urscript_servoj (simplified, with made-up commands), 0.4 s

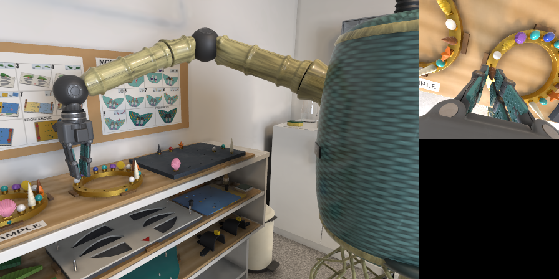R joints 112 16 57 80 118 69 83, 852 4 906, 0 0 -100, -52 -86 0, 15. Torso joints 566. Base. Camera 332 661 1162, 19 -96 -21, -98 -20 0
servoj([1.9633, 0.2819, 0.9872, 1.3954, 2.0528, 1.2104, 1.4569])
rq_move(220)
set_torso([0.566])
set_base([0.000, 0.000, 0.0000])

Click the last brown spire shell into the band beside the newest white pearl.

servoj([1.9520, 0.2810, 0.9819, 1.3948, 2.0461, 1.1991, 1.4578])
rq_move(255)
set_base([0.000, 0.000, -0.0002])
